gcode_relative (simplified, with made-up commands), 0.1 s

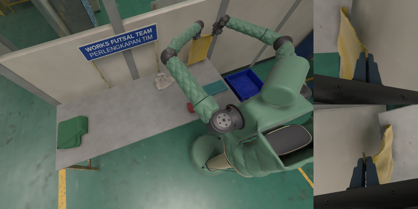R 1003 -299 1185, 41 6 -91, -91 0 -41, 4. L 1002 -82 1212, 42 -14 -90, 91 0 42, 3. Base. Camera -75 601 2160, 46 -7 -88, -33 -94 -9

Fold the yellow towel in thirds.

T1 G91 G1 X-10.8 Y-0.1 Z-5.7 A-0.1 B0.4 C0.0 S0.0
T2 G91 G1 X-10.9 Y-0.1 Z-5.1 A-0.1 B0.4 C0.0 S0.0
